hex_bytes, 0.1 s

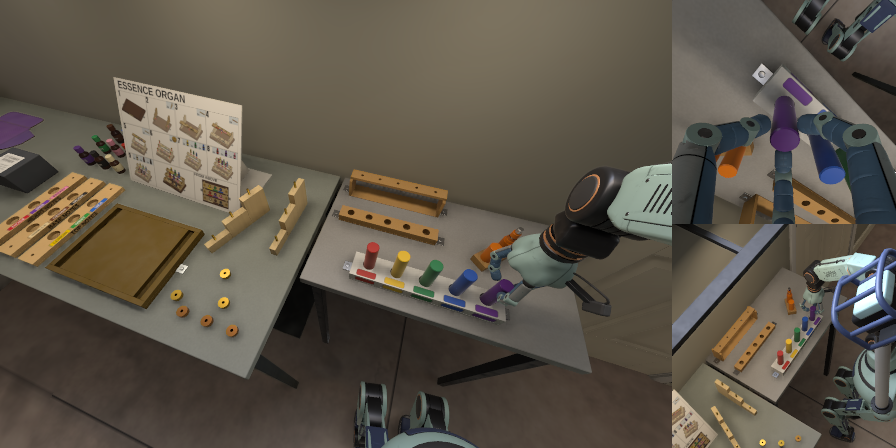R 342 482 199, 0 100 -1, -99 0 11, 30, tips 0 -22 145, 19 12 146, -21 11 146. Base. Camera 594, 0 81 59, 100 0 0

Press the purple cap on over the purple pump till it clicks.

800800800800800800B4F8008008007EE7FE8088137F2808800800800
